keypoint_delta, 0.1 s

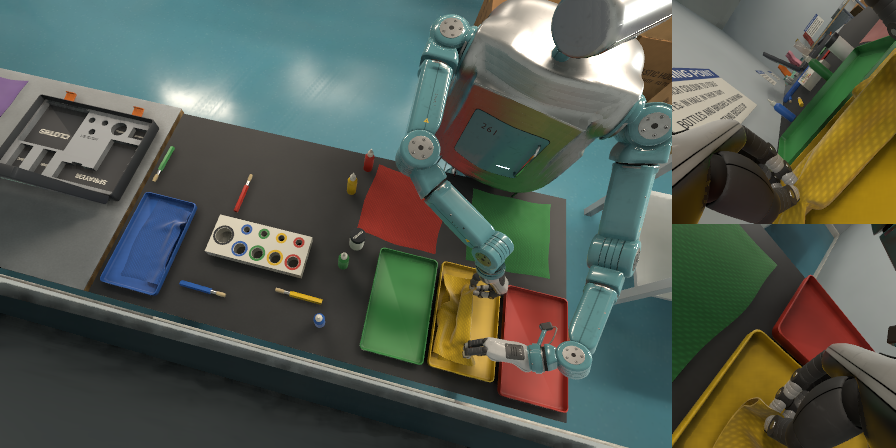R 403 960 208, -31 95 -5, 87 26 -43, 0, tips 17 41 122, 21 56 124, 5 53 125. L 368 960 40, -43 90 -7, 89 41 -19, 0, tips 16 -48 121, 21 -60 125, 4 -56 123. Base. Camera 1003, 1 92 38, 100 -2 0

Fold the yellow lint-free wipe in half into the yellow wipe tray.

R512509499488495500495499496t500511496i500493497m500495497 L513510497490496502491495502t500492496i499510496m500501500 B500500500
